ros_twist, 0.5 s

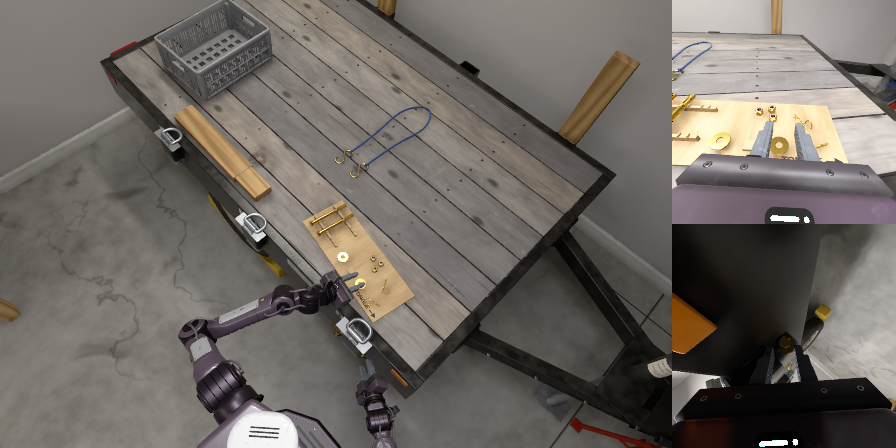R 457 55 657, 51 73 -45, -67 1 -74, 28. L 594 256 837, 89 -15 -42, -18 -98 -3, 30. Base. Camera 116 -71 2246, 35 33 -88, 73 -68 4

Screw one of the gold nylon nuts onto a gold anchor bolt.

right_twist: {linear: {x: 0.000, y: 0.000, z: 0.000}, angular: {x: 0.00, y: 0.00, z: 0.00}}
right_gripper: {position: 0.028}
left_twist: {linear: {x: 0.140, y: 0.026, z: 0.010}, angular: {x: 0.07, y: 0.61, z: -0.06}}
left_gripper: {position: 0.030}
cmd_vel: {linear: {x: 0.000, y: 0.000}, angular: {z: 0.000}}
